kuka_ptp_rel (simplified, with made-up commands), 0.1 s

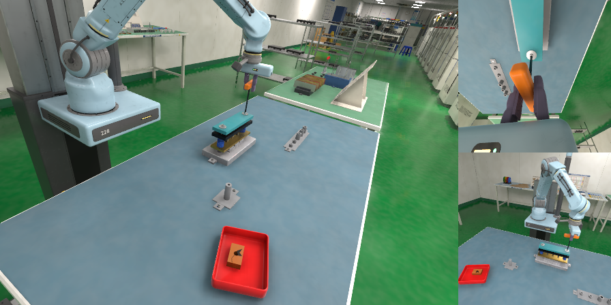R joints -20 36 23 92 -33 64 -70, 508 318 228, 1 2 -100, -98 -18 -1, 17. Torso joints 573. Base. Camera 900 -495 486, -40 76 -52, 84 53 13

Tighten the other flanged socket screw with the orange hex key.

PTP_REL {A1 -2.21, A2 -0.22, A3 -3.01, A4 -0.25, A5 1.79, A6 -0.29, A7 10.79}
GRIP(0.0)
